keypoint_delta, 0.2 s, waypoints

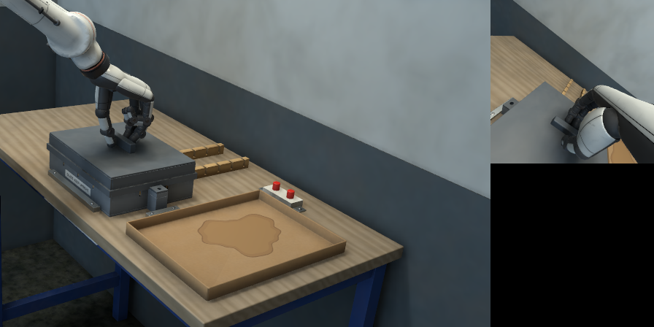R -219 572 1495, 3 100 4, 75 -5 66, 26, tips 21 41 177, 34 89 178, 9 89 178, -14 57 93, -30 56 84. Base. Camera 690, 4 38 93, 99 -12 0

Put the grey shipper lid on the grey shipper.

R507476499499501498505500505t500498500i500502500m500502500r500500500l501500500 B500500500
